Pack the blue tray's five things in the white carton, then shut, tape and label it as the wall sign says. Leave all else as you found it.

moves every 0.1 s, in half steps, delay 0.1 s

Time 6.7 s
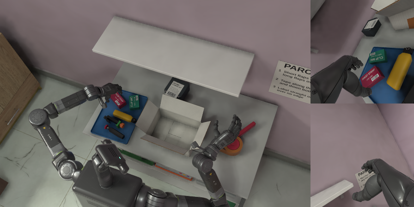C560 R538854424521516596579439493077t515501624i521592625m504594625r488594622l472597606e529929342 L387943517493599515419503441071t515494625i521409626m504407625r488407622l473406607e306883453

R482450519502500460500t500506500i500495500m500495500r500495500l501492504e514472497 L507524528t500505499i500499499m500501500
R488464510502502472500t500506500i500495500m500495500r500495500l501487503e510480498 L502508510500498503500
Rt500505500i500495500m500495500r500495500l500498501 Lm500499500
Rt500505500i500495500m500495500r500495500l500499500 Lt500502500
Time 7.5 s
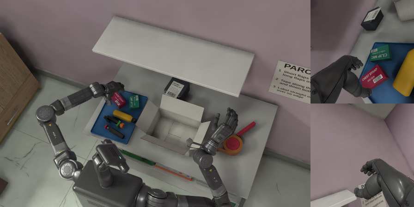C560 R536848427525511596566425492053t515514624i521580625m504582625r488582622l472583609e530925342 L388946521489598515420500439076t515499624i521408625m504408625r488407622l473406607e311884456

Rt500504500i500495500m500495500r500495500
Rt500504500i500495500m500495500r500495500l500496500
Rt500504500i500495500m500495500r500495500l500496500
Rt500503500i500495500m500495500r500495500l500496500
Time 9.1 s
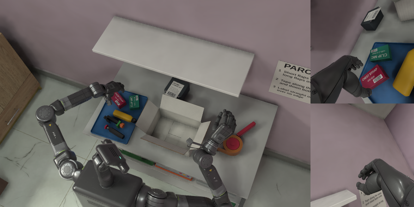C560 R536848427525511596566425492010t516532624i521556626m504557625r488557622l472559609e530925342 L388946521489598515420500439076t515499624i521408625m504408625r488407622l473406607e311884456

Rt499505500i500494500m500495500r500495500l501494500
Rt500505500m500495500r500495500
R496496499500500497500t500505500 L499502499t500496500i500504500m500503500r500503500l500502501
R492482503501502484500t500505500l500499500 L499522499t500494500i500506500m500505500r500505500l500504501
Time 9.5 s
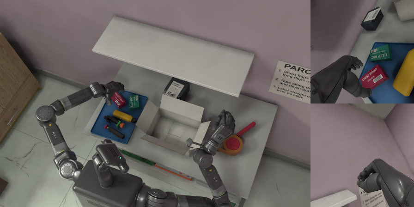C560 R536847427525511596566425492000t515537624i521550626m504551626r488551622l473554609e530925342 L388946521489598515420500439075t515498624i521409625m504408625r488408622l473406608e311884456

R483466509499504469500t500505500 L499546499i500506500m500505500r500505500e504512504
R478456515499506460500t500503499i500498499m500499499 L499560499t500495500i500506500m500505500r500505500l500504501e512514508
R475454515500506456500t501508497i500495498m500497499 L499558499t500495500i500506500m500505500r500505500l500507501
R474454514500506456500i500495498m500498499 L499544499t500495500i500506500m500505500r500505500
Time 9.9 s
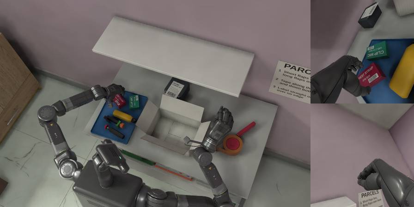C560 R533840430530506595547412491000t515540624i521550626m504550625r488551622l472553610e532920342 L388956521489598515420500440061t515491624i521417625m504415625r488414622l473412609e312887457

R474458514500506456500t501504499i500497499m500499500 L499532499t500495500i500505500m500505500r500505500l500505500
R471460514501508458500 L500514500t500496500i500505500m500505500r500505500l500504500
R469464512501508458500 Lt500501500i500505500m500505500r500505500l500504500
R469464512501508458500i499497499 Lt500501500i500499500m500505500r500505500l500504500
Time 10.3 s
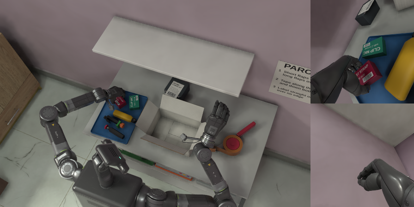C560 R528833433535497594519402489000t515541624i522551626m504550625r488551622l472553610e533917344 L388960521489598515420500439052t515488624i521421625m504421625r488420622l473419609e313889457

R469464512501508458500 Li500499500m500505500r500505500l500504500
R468468511501510458500 Lt500498500i500501500m499500500r500506500l500505500
R466472512501510458500 Lt500491500i500505500m500501500r500504500
R465474511501510458500e503484511 Lt501483498i500508499m500502499r500501500l500502500
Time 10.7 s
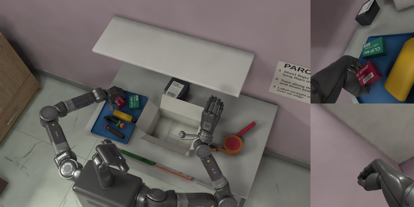C560 R523827435539486591491401489000t515541624i521551626m504550625r488551622l472553610e533914347 L388960521489598515420500439052t515490624i521423625m504423626r487424622l473425609e313889457

R465474511501510458500e503484511 L499494499t501480498i500509499m500504499r500503499
R466474510503512459500e503484511 L499472499
R466476510503512459500 L500446497t500482498i500511499m500506499l500502500
R465480508504512457500 L505424494501502499500
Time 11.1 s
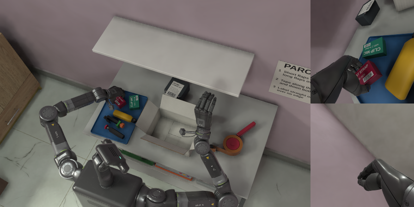C560 R517822438540475588464407490000t515541624i521551626m504550625r488551622l472553610e534911349 L388957521489598514420500439049t516487624i521423625m504423625r487424622l473426609e312888457

R465486508503512456500 L514416488501508499500
R466490510503512459500 L528412476500516500500
R466490510503510459500 L540410466500524500500e507466498
R465490511503510459500 L547408459500528500500e511462500
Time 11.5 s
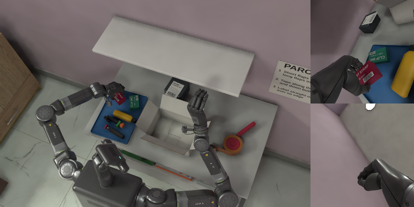C560 R510819440538462584439421492000t515541624i521551626m504550625r488551622l472553610e534909351 L392941518490598516415500447049t516487625i521423626m504424625r487424621l473427609e311882456

R466490510504512457500 L550408459500530500500
R466496510504512457500 L550408459500528500500
R466500510504510457500 L550408459500528500500
R468502511503510459500 L547408459500528500500
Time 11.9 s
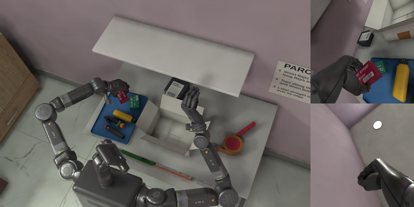C560 R504818443532450580419442496000t515541624i521551626m504550625r488551622l472553610e534908353 L402924510494598518407500464049t516487625i521424626m504424625r487424621l473427609e314876456

R469502509504510460500 L544412462500528500500e526466502
R469504509506512459500 L533436471500520500500t498482497e520476502
R471506508504510460500 L519460482500512500500e513486501
R479502505503506473500
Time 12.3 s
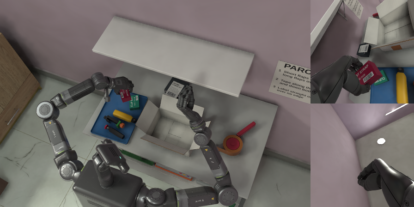C560 R498819445523440577406465502000t515541624i521551626m504550625r488551622l472553610e534907355 L409912504496598518403500477049t515487624i521424626m504424625r487424621l473427609e318872456

R490500502 L500492497500502500500
hold
hold
hold
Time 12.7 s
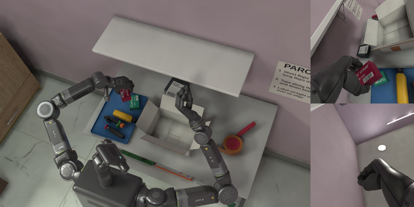C560 R497819445521439576405470502000t515541624i521551626m504550625r488551622l472553610e534907356 L409911504496598518402500478049t515487624i521424626m504424625r487424621l473427609e318872457

hold
hold
R497496497
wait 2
R497496497
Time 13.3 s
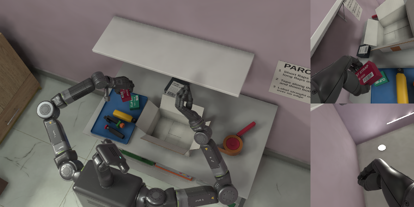C560 R496819445521439576405470502000t515541624i521551626m504550625r488551622l472553610e534907356 L409911504496598518402500478049t515487624i521424626m504424625r487424621l473427609e318872456

hold
hold
R490506502501504484500 L533496471500514500500
R480512506502508469500 L569496441500528500500
R475518509504510457500 L594496421500536500500t501481497r501503500e556492519
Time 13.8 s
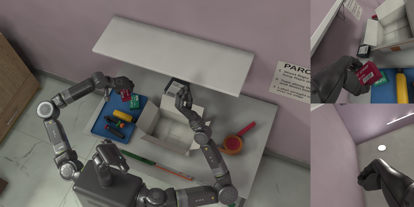C560 R495819445519437576403476504000t515541624i521551626m504550625r488551622l472553610e534906356 L413911501497598519401500483049t515487624i521424626m504424625r487424621l473427609e322872458

R476518511504510457500t500503499i500497499 L595498419500538500500e559490516
R476520511504510457500 L592496419501538499500e563494518
R476520511504508457500 L591498421500538500500e568498518
R478524509506508456500t501504499 L591494421500536500500e576496516
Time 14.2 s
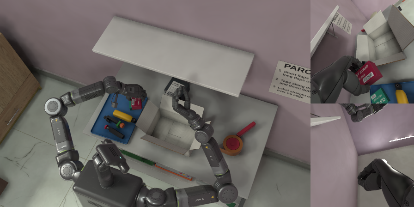C560 R491823448506432573401503510000t515541624i521551626m504550625r488551622l472553610e534906357 L431911486502598519400500508048t515487624i521424626m504424625r488424622l473427609e333870461

R480528509504506457500 L589498422500536500500e581500513
R485530510504506457500 L585502426500536497500e580508512
R485528510504506457500 L578512434500536497500e577512509
R486530509503506456500 L565530446499528499500
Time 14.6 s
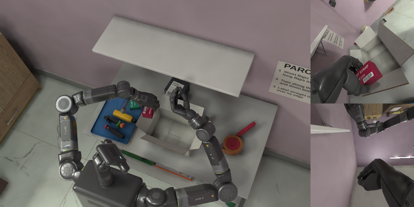C560 R487829450489431571406530515000t515541624i521551626m504550625r488551622l472553610e534906359 L448912472506598518405500532048t515487624i521424626m504424625r488424622l473427609e348871463

R489536509501506458500 L547552459500518500500
R493540507501504458500 L530576474
R496540510503502456500 L517592485
R497540509501502455500 L508600491e510546510
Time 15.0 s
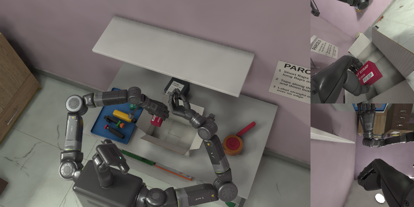C560 R485837452472435571419555519000t515541624i521551626m504550625r488551622l472553610e534905359 L458923465508598517409500542048t515487624i521424626m504424625r488424622l473427609e356877465

R499540507500502456500 L504600496e509544508
R503544503500502456500 L503594497e510542507
R510546501499500458500 L501586496e509544505
R514550500497500456500 L498578496e507542504
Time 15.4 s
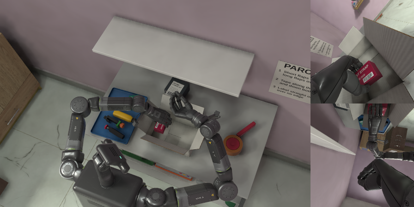C560 R485846453455446571438576520000t515541624i521551626m504550625r488551622l472553610e534904359 L459942464508598517409500542048t515487624i521424626m504424625r488424622l473427609e357886466

R516548498497498456500 L497572497e509538503
R517550497497498456500 L499560499e507532501
R517546497496498461500 L499544499e507526501
R511532497498498473500 L499524499e503516500
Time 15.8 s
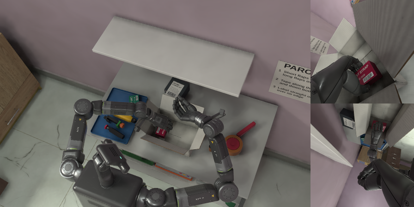C560 R488856453441462571462591517000t515541624i521551626m504550625r488551622l472553610e534902357 L459956464508598517409500542048t515487624i521424626m504424625r488424622l473427609e358892466

R504512498498500487500 Le503506500
hold
hold
hold
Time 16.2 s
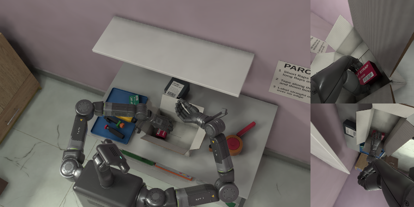C560 R490860453438468572470594516000t515541624i521551626m504550625r488551622l472553610e535902357 L459959464508598517409500542048t515487624i521424626m504424625r488424622l473427609e359893466

hold
hold
R496496499 L496494499
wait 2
R496498499
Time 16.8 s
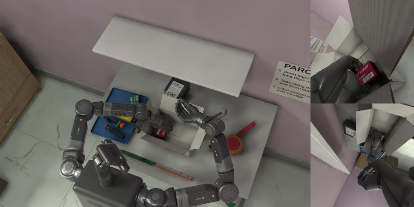C560 R490859453438468572470594516000t515541624i521551626m504550625r488551622l472553610e535901357 L459958464508598517409500542048t515487624i521424626m504424625r488424622l473427609e358893466

hold
R496498499
R504508496498498490500 L497498500t500491499i499505499m500502499r500502500
R517528491495496476500 L497496500t501500500i500501500m500501500r500501500
R528546488493494463500 Lt500501500i500499500m500499500r500499500l500499500
R535554486492494459500 L499492499t500501500i500498500m500498500r500498500l500498500
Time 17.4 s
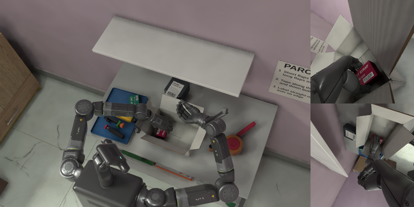C560 R492865452433478571482597513000t515541624i521551626m504550625r488551622l472553610e535901356 L459958464508598517409500542052t516490624i521423626m504423626r488424622l473427609e358893466

R538556483490494458500 L497490497t499501500i500498500m500497500r500497500l500497500
R542556476487492458500 L497486497t499502500i500497500m500497500r500496500l500496500
R547554470485490461500 L499466499t499507500i500491500m500491500r500490500l500487500
R550552467482490461500 L500434497t500511500i500486500m500487500r500486500l500484499
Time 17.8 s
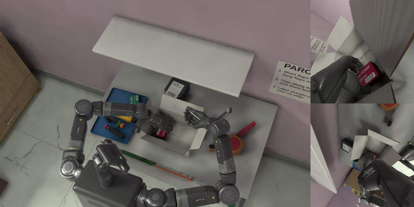C560 R501877448427502568508600505000t515541624i521551626m504550625r488551622l472553610e535899353 L459956464508598517409500542059t515492624i521418626m504419626r488419622l472421610e358891466

R553552464482490461500 L503402497t500511500i500486500m500485500r500485500l500485497e498452496
R554552457480488462500 L505386494e501440493
R556548451478488465500 L505378494t500502500l500495498e505440491
R558548447476488467500 L504376496e507446490
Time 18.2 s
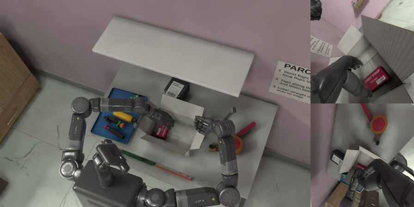C560 R511888440425528560531595494000t515541624i521551626m504550625r488551622l472553610e536898350 L460936463508598517409500542084t515503624i521405626m504404626r488404622l473408608e358881465

R559546443473486467500 L497382503l499495498e502448489
R560542436472486468500e502482477 L486394515
R560536430469486471500e502474472 L470420529500496500500
R561534423467486474500e500468465 L452444548497488500500
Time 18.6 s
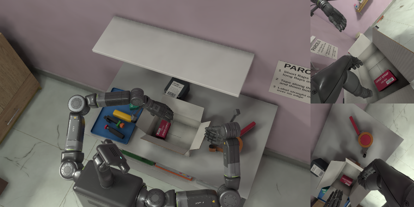C560 R523898427429553546551584482000t515541624i521551626m504550625r488551622l472553610e536895345 L458916466508598517409500541083t515502625i521405626m504404626r488404622l472404606e356873463

R552538442470488480500e499470475 L436466566497480500500
R539548479478490485500e500484497 L423484579494478500500
R523564522487494491500e499502516 L417496586496478502500
R510574553 L415502590496478502500
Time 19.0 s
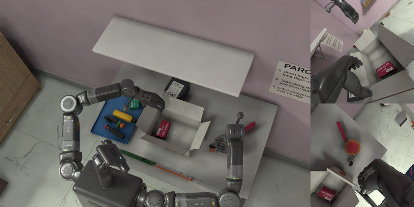C560 R532908421432566532561575473000t515541624i521551626m504550625r488551622l472553610e536891344 L445912479506599515404501529083t515502625i521405626m504404626r488404622l472404606e345873463

R503568555 L415498590497476500500
R498548537 L417502586496478502500
R498520517 L421506582497478500500
R497504506 L429520573497480500500
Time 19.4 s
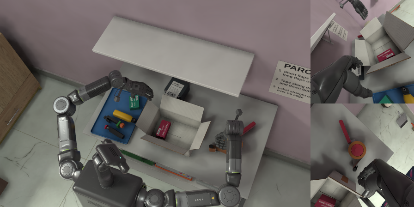C560 R533918429433567531561574473000t515541624i521551626m504550625r488551622l472553610e536894348 L430913497503599513401501514083t515502625i521405626m504404626r488404622l472404606e336876463

L438540563499480501500e473520499
L449560554499484501500e480522501
L459578544499486501500
L466590536497486500500
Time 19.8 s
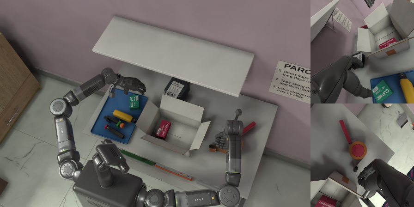C560 R533918430433567531561574473000t515541624i521551626m504550625r488551622l472553610e536894348 L420923508501599512400501503083t515502625i521405626m504404626r488404622l472404606e331881463

L468596531497486500500
L470600529497486500500
L474584525500488500500e494536503
L482554516500492500500e500518503
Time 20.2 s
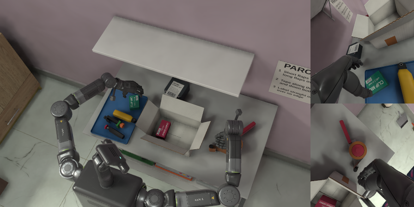C560 R533918430433567531561574472000t515541624i521551626m504550625r488551622l472553610e536894348 L415942514500599510400500494083t515502625i521405626m504404626r488404622l472404606e329890464

L490524507e501506501
Le500506500
hold
Rt500503499
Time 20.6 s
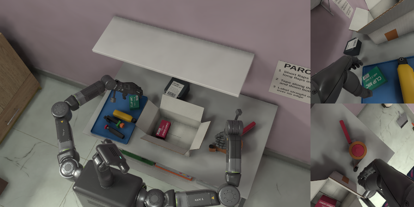C560 R533918430433567531561574473000t515541624i521551626m504550625r488551622l472553610e536894348 L414945515500599510400500492083t515502625i521405626m504404626r488404622l472404606e328891464

hold
L499502499t500498500i500501500m500502500r500501500l500502501
Rt501504499 L497524497t500496500i500503500m500504500r500504500l500504502
L497548497t500496500m500504500l500504502
L497560497t500496500i500503500m500505500r500504500l500504502
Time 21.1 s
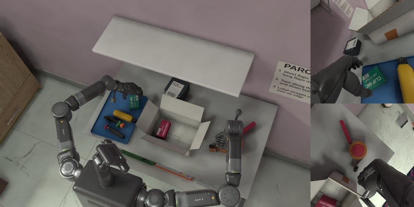C560 R533918430433567531561574473000t515541624i521551626m504550625r488551622l472553610e536894348 L414948515500599510400500493078t515500625i521407626m504406626r488406622l472406608e328893464

L499558499t500496500i500503500m500505500r500504500l500504501
L499544499t500496500m500505500l500505501e507518501
L499530499t499496500i500503500m500505500r500504500l500506500
Rt501503499 L499514499t499496500i500503500m500505500r500504500l500506500
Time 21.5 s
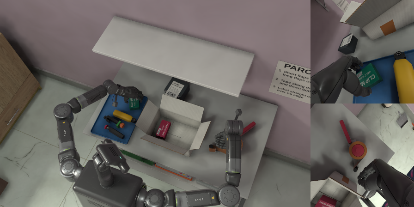C560 R533918430433567531561574473000t515541624i521551626m504550625r488551622l472553610e536894348 L414958515500599510400500493069t516495625i521410626m504412626r488410622l472412609e329897464

Lt500496500i500503500m500505500r500504500l500505500
Lt500496500i500503500m500505500r500504500l500505500
Lt500496500i500503500m500505500r500504500l500505500
Lt500501500i500503500m500500499r500505500l500505500
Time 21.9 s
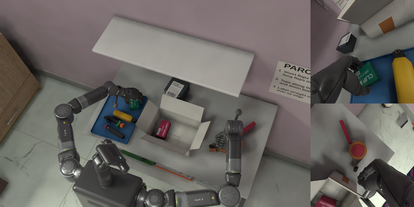C560 R533918430433567531561574473000t515541624i521551626m504550625r488551622l472553610e536894348 L414960515500599510400500492062t515492625i521413626m504417626r488415622l472420609e329897464

Li500503500r500505500l500505500
Li500503500r500505500l500505500
Li500504500r500500499l500505500
Li500504500l500505500
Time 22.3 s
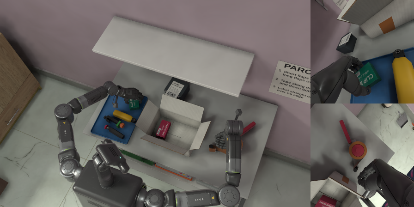C560 R533918430433567531561574473000t515541624i521551626m504550625r488551622l472553610e536894348 L414960515500599510400500492062t515494625i521418626m504417625r488420622l472427609e329897464

L497492500i500504500m500500501l500505500
L497470500t500496500i500501500l500492500
L499444499t500489500i500504499m500502500r500501500
L500422497500502500500t501482499i500507499m500504499r500502500
